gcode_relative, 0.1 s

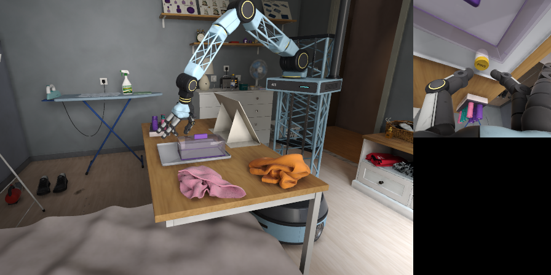R 797 -204 861, -1 -26 -97, 100 -5 0, 36, tips 0 -31 175, 30 124 157, 0 29 178, -30 123 159. Base. Camera 1487 837 1223, -61 -73 -30, -77 64 0

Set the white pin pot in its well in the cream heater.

G91 G1 X-0.1 Y-0.2 Z-6.3 A0.0 B0.0 C0.0 S48.4
